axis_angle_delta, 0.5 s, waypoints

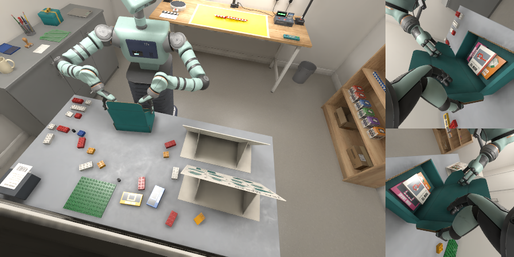R 536 -105 974, 42 -8 -91, 18 98 0, 47, tips 12 9 104, 18 69 105, 4 68 105. L 536 92 974, 41 8 -91, -18 98 1, 48, tips 11 -9 104, 17 -70 105, 4 -68 105. Base. Camera 1157 333 1741, -57 3 -82, -5 100 7

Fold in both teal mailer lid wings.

right position: -0.2 0.5 0.0; rotation: 0.01 0.01 -1.00 4.8; gripper: 4.7; thumb: 0.4 0.2 0.1; index: 0.0 0.0 0.0; middle: -0.1 0.3 0.1
left position: -0.3 -0.5 0.1; rotation: -0.11 -0.03 0.99 5.2; gripper: 4.8; thumb: 0.4 -0.1 0.0; index: 0.0 0.1 0.0; middle: -0.1 -0.4 0.1
base: 0.0 0.0 0.0
